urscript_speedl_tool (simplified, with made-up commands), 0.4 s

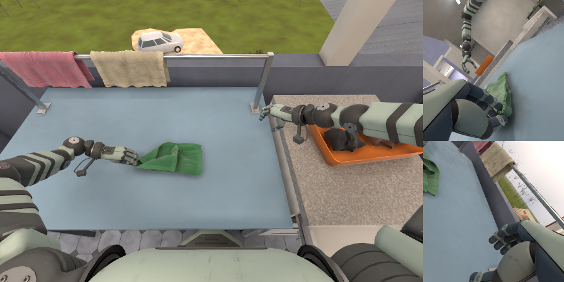R 215 525 413, -18 97 17, -68 -25 69, 49, tips 13 9 104, 18 70 105, 3 70 105, -11 71 102. L -316 648 308, 48 88 0, -88 48 1, 5, tips 13 -32 103, 18 -52 106, 3 -48 104, -11 -51 103. Base. Head 0 57. Camera 1476, 0 84 54, 100 0 0

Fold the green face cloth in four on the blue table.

right: speedl(in_tool([0.000, 0.000, 0.000, 0.00, 0.00, 0.00]), a=5)
right: rq_move(98)
right: set_thumb([0.000, 0.000, 0.000])
right: set_index([0.000, 0.000, 0.000])
right: set_middle([0.000, 0.000, 0.000])
right: set_ring([0.000, 0.000, 0.000])
left: speedl(in_tool([-0.001, 0.022, -0.019, 0.00, 0.00, 0.00]), a=5)
left: rq_move(168)
left: set_thumb([-0.001, 0.002, 0.002])
left: set_index([-0.001, -0.006, -0.003])
left: set_middle([0.003, -0.017, -0.003])
left: set_ring([0.000, -0.004, -0.003])
set_base([0.000, 0.000, 0.000])
set_head([0.00, 0.00])
